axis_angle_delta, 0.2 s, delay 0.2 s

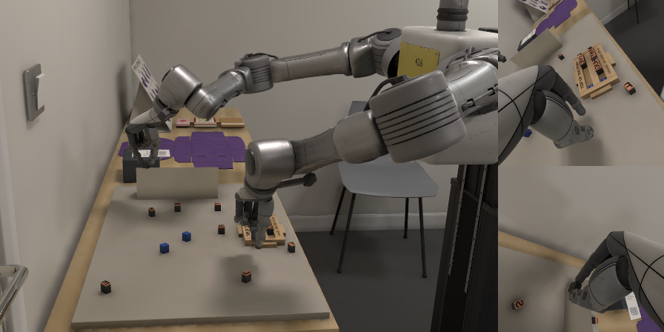R 744 -161 149, -7 -16 -99, 90 -43 1, 4, tips 16 36 134, 17 65 136, 7 47 74, -11 44 66. L 495 150 71, 0 1 -100, -16 99 1, 10, tips 15 -32 135, 16 -69 136, 7 -47 80, -10 -43 72. Base. Camera 646 1223 577, -11 -95 -31, -99 11 3

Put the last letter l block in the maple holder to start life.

right position: -5.3 3.2 -0.1; rotation: -0.05 0.13 0.99 5.1; gripper: 0.0; thumb: 0.1 0.4 -0.1; index: 0.0 -0.3 -0.1; middle: 0.0 0.0 0.0; ring: 0.0 0.0 0.1
left position: 2.0 4.9 0.1; rotation: -0.01 0.01 -1.00 34.5; gripper: 1.0; thumb: 0.0 0.0 0.0; index: 0.0 0.0 0.0; middle: 0.0 0.0 0.0; ring: 0.0 0.0 0.0
base: 0.0 0.0 0.0
